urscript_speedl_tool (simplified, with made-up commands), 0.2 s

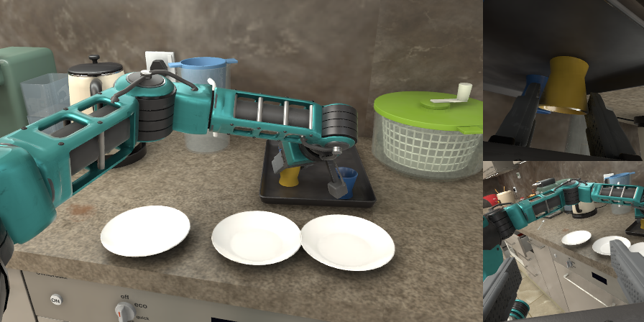R 163 146 127, -63 7 77, 77 4 63, 94. L 96 350 738, -25 64 72, -95 0 -32, 49. Camera 1318, -1 42 91, 100 1 0

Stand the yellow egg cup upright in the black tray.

right: speedl(in_tool([0.000, 0.000, 0.000, 0.00, 0.00, 0.00]), a=5)
right: rq_move(0)
left: speedl(in_tool([0.010, -0.001, 0.010, 0.00, 0.00, 0.00]), a=5)
left: rq_move(139)
